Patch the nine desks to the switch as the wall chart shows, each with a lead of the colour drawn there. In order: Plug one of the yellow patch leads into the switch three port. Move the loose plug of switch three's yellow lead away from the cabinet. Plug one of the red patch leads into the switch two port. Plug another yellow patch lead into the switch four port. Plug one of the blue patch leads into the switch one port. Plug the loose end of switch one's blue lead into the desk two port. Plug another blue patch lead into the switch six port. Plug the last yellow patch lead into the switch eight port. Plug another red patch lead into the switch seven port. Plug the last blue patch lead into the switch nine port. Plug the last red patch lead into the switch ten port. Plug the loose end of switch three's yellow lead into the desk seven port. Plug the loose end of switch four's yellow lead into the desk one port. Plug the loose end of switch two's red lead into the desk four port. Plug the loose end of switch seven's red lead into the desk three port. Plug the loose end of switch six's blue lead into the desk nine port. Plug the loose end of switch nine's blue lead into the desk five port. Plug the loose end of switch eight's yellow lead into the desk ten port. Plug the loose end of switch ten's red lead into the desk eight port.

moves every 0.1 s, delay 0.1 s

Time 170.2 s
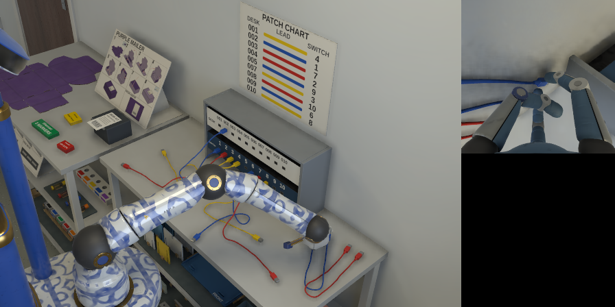C537 R570820572511576564513435575031t500528602i518510646m481511647e491735537

hold
R500500500i494496501m506496501
Ri487492493m513492493
Ri487492493m513492493
Ri487493492m513493492
Ri485496492m515496492
Ri484499492m516498492
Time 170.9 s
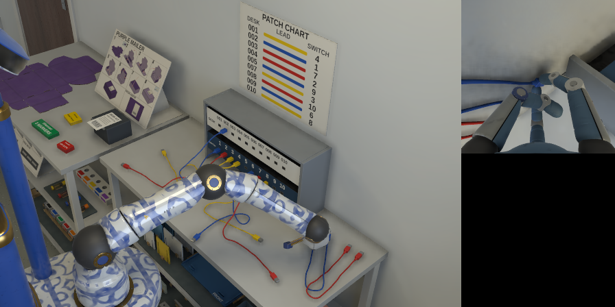C537 R570820572511576564514435575021t500528602i513504644m487504644e491735537

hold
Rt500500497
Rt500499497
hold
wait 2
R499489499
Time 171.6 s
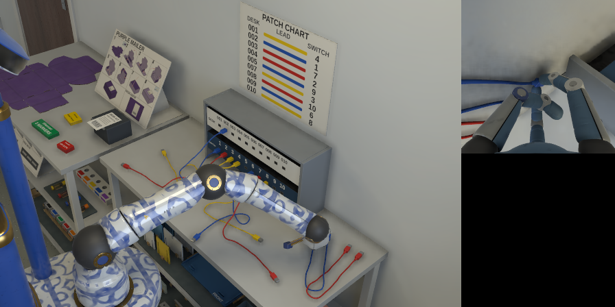C537 R570820572511576564514435575019t500527599i512504643m487504644e491735537

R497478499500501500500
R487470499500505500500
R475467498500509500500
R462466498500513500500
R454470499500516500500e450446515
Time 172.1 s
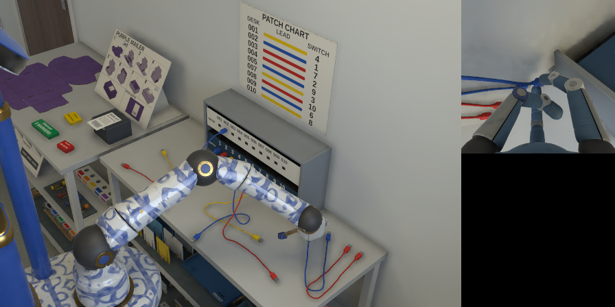C537 R565809571516576563519435574014t500527600i508504642m492504642e484722540

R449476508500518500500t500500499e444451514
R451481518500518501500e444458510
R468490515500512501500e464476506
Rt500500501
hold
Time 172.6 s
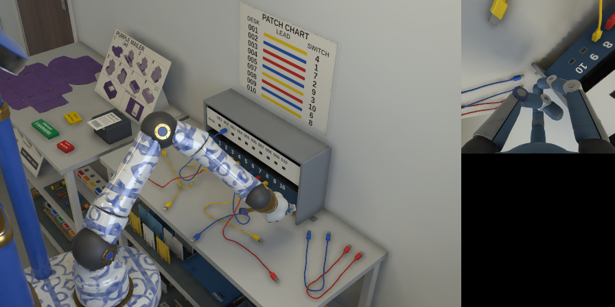C537 R543797575534575556539434565011t500527598i505504641m494503641e458699545

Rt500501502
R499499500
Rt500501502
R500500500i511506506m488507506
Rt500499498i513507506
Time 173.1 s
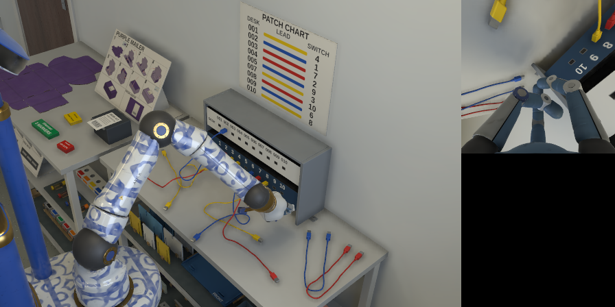C537 R543797575534576556539435565012t500528601i505504641m494503641e458699545

hold
hold
hold
hold
Rt500501501
hold
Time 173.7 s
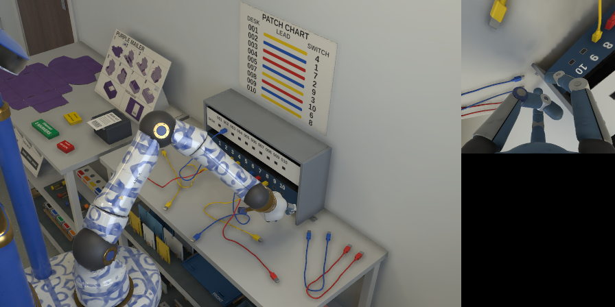C537 R543797575534576556539435565030t500528600i518510646m482510647e458699545

Rt500501502
Rt500500502
Rt500500502
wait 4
R500500499
hold
hold
R511501498500495500500
R524503495500490500500
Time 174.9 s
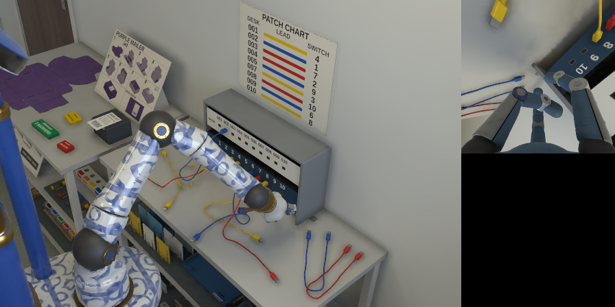C537 R543797575534576556539435565030t500528602i518510646m482510647e458699545

R537508492499485500500
R542513491499482500500
R541520490500483500500
R535526491500485500500
R522527494500490500500
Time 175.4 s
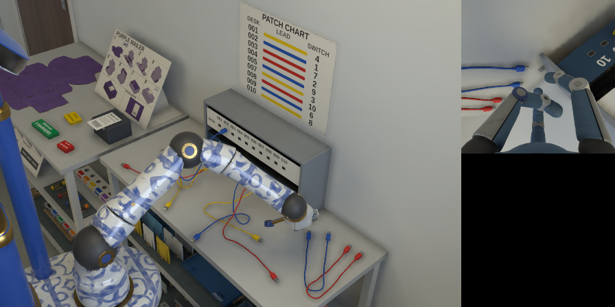C537 R560803572518577562521436574030t500528602i518510646m482510647e478715542

R509523498
R502513500
hold
hold
hold
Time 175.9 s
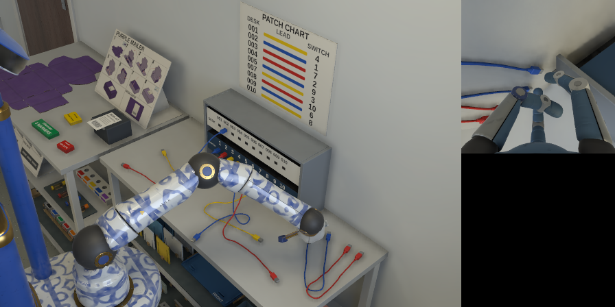C537 R566813570512577563515436575030t500528602i518510646m482510647e487726538

R499505501500499500500
R498511501500498500500
R498515500
R499516500500499500500
R499513500
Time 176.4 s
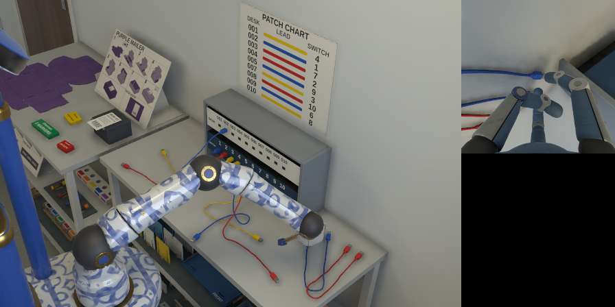C537 R565817570511577563513436576031t500528602i518510646m482510647e488729538

R500509500
hold
hold
hold
Ri490494497m510494496
Ri487492493m513492493
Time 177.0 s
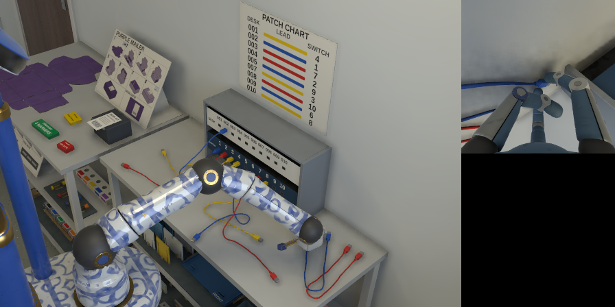C537 R565821571510577563513436576030t500528602i518510646m482510647e489731538

Ri487492493m513492493
Ri487494492m513494492
Ri486496492m515496492
Ri485498492m514497492
Rm514498493
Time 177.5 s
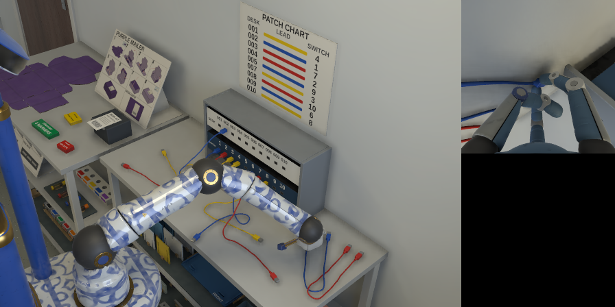C537 R565821571510577563513436576020t500528602i513504643m488503643e489731538

hold
Rt500500497
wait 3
R499490500
R498479500500501500500
R490470499500504500500
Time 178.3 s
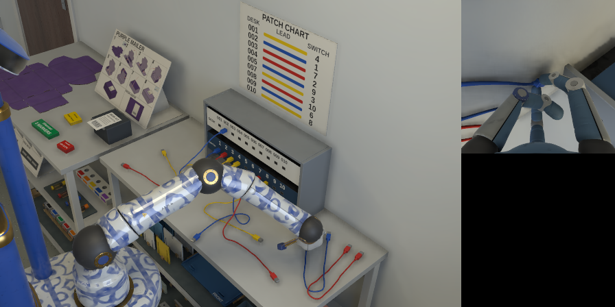C537 R565819571510577563513436576020t500528599i513504643m488503643e488730538

R479467500500508500500
R467466501500513500500e461452514
R458469504500517500500e451450515
R454474512500519500500
R454481522499519501500
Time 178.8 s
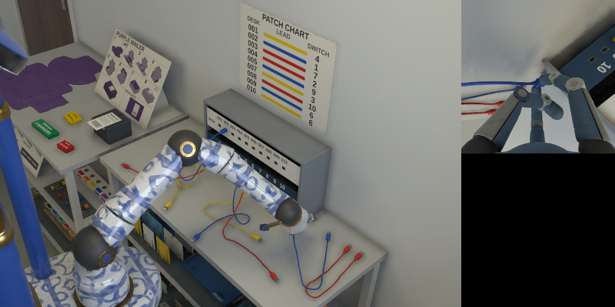C537 R553802571523576561526435572020t500528600i513504643m488503643e472709543

R457488532499519501500
R461493539499519501500
R463496542500519501500e454487511
R467498542500518500500e461493512
R482503539500514500500e477503514
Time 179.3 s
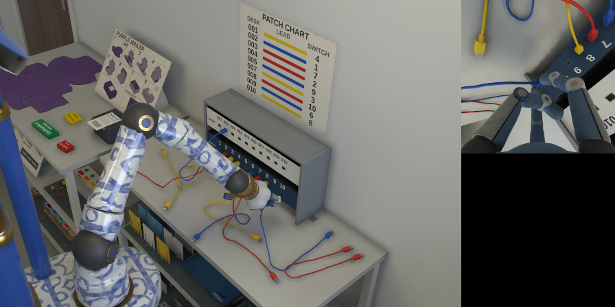C537 R531796587542577548550436558020t500528599i513504643m488503643e445694548

R499509534500509500500
R510512525
R512510516500501500500
R509505507
hold
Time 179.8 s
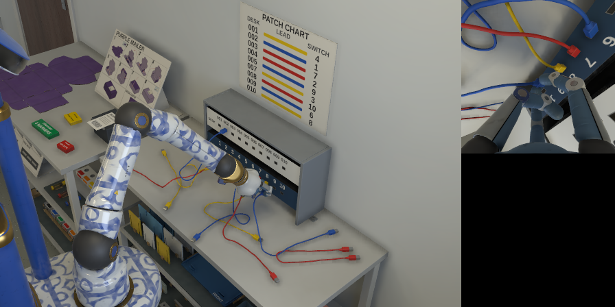C537 R530801603549577541559436550020t500528600i513504643m488503643e441699555

hold
hold
R503499502t500500501
R506498505t500500502
R506499505t500500502
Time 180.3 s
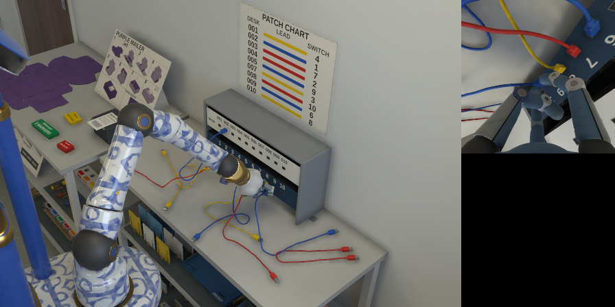C537 R531801604549577541558436550020t500528600i513504643m488503643e442700556

R505500504t500500502
R505500505
R506499505
R504499503
hold
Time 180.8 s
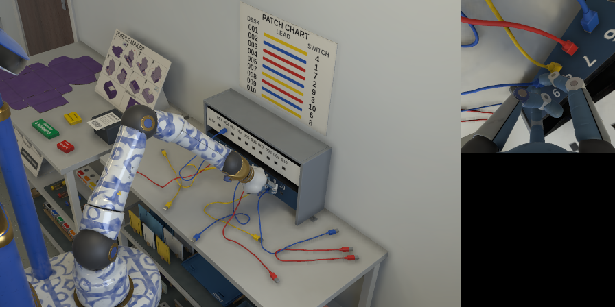C537 R534801606548577541559437550020t500528602i512503642m488502643e444701557

hold
R501501502499502497500
R501501502498503495500
R502501504499502496500
R505501504500501497500
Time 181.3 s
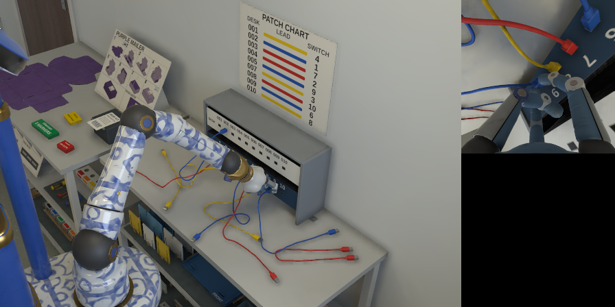C537 R534801607552576539557435550020t500528602i512502642m488501642e443702558

R505501503
R503501502
hold
hold
Rt500500498i487499498m514499497
